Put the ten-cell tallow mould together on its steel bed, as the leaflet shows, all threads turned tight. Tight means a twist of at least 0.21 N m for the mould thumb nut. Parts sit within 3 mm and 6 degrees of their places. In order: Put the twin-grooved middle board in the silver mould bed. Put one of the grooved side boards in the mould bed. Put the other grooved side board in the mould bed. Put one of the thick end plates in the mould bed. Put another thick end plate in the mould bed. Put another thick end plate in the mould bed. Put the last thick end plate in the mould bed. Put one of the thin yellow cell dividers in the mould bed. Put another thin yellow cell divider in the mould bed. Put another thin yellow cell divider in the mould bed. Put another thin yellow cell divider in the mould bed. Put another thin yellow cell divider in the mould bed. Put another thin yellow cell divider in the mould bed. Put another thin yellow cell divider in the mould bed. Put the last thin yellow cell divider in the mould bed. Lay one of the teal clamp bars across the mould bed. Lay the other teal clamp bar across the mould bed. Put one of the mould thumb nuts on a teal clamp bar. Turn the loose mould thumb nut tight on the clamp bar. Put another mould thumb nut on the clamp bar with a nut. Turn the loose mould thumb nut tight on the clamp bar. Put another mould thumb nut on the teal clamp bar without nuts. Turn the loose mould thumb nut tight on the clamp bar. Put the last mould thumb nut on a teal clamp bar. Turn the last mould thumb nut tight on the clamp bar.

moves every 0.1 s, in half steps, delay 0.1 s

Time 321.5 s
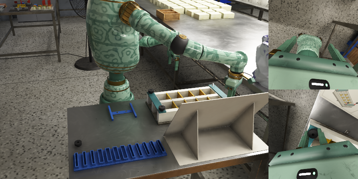C529 R621675530500600500429500429030e551603536 L569689671500600501524501403110e505649701

R500500497500604500500
R500500497500604500500
R500500497500602500500
R500500497500602500500
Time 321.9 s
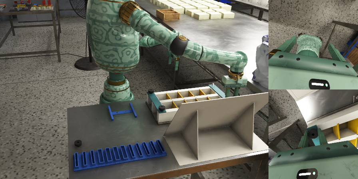C529 R621675530500600500400500502030e551605536 L569689671500600501524501403110e505649701

R500500497499604502500
R498500499499604502500
R498500499500604500500
R497500497500604500500
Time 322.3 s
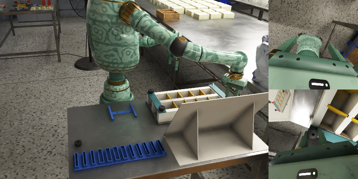C529 R622675530500600500431500573030e551606537 L569689671500600501524501403110e505649701

R497500497499604502500
R497500497500600500500e499514504
R498500499500580500500
R498500499500558500500
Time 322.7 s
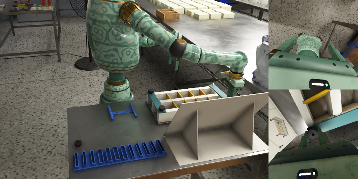C529 R622675530500600500501500600030e550608538 L569689671499600501524501403110e505649701

R498500499500532500500
hold
hold
R498500499500476500512
